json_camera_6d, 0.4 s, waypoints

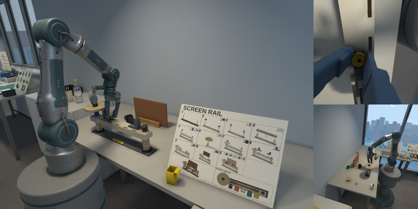R -281 72 1189, -10 97 24, -85 4 -53, 25. Base. Camera 588, -7 -94 -34
{"arm": {"position": [-0.281, 0.072, 1.189], "rotation": [0.518, 0.256, -0.816, -0.849, 0.043, -0.526], "gripper": 0.025}, "base": [0.000, 0.000, 0.000]}

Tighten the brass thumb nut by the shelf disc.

{"arm": {"position": [-0.282, 0.069, 1.200], "rotation": [-0.418, 0.333, -0.845, -0.902, -0.263, 0.342], "gripper": 0.014}, "base": [0.000, 0.000, 0.000]}
